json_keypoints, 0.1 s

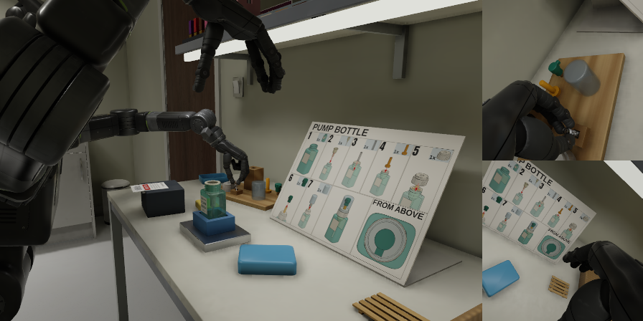R 394 -347 360, 0 0 -100, 100 0 0, 96, tips 15 -12 123, 21 106 124, 4 106 125, -13 107 122, -28 104 102. L 616 183 61, 0 0 -100, -91 40 0, 5, tips 15 -37 125, 24 -57 126, 6 -58 126, -10 -40 66, -21 -39 59. Base. Camera 175 -870 347, 39 90 -19, 92 -40 -1
{"right": {"points": [394.4, -347.6, 480.1, 336.3, -347.3, 360.2, 452.3, -347.5, 360.1], "thumb": [14.9, -12.0, 123.1], "index": [21.1, 105.6, 124.2], "middle": [3.9, 106.3, 125.3], "ring": [-12.5, 106.7, 121.6], "little": [-28.1, 104.4, 102.2]}, "left": {"points": [616.4, 183.2, 181.2, 605.0, 188.4, 61.2, 627.7, 178.4, 61.2], "thumb": [14.9, -37.4, 124.8], "index": [23.7, -56.9, 125.8], "middle": [6.2, -57.7, 125.6], "ring": [-9.7, -40.4, 66.0], "little": [-21.2, -39.1, 59.4]}, "base": [0.0, 0.0, 0.000]}

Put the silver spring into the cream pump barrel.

{"right": {"points": [394.3, -347.6, 480.1, 336.3, -347.4, 360.1, 452.3, -347.6, 360.1]}, "left": {"points": [616.4, 183.4, 181.3, 607.2, 187.6, 61.3, 625.5, 179.5, 61.3], "thumb": [14.8, -41.0, 124.7], "index": [23.6, -52.6, 125.7], "middle": [6.2, -54.0, 125.5], "ring": [-10.0, -40.5, 66.5], "little": [-21.1, -38.9, 59.3]}, "base": [-0.1, 0.1, 0.000]}
